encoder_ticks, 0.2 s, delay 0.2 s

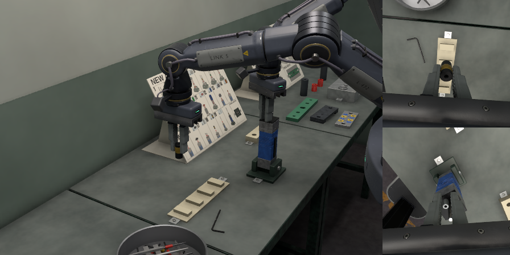R joints -47 53 -18 79 -2 62 -18, 465 78 200, -1 0 -100, 81 -59 -1, 14. L joints 16 49 10 51 -28 79 -105, 612 370 210, 0 0 -100, 98 -19 0, 18. Torso joints 542. Base. Camera 179 1306 721, 36 -84 -41, -92 -39 -2
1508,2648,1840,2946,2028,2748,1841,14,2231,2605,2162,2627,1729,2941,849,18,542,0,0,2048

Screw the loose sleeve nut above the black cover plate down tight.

1585,2627,1982,2961,1903,2751,1311,14,2231,2604,2162,2627,1729,2942,849,12,542,0,0,2048
